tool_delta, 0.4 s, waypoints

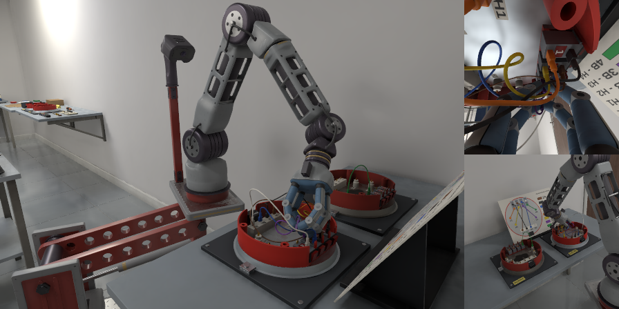R 142 332 592, -34 70 -63, 79 -15 -60, 0, tips 18 -4 145, 18 11 147, -18 8 146, -18 -7 146. Base. Camera 414, -1 27 96, 100 2 0

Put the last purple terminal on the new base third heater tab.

R506499508500500500500t501539467i500447449m500448449r500552446
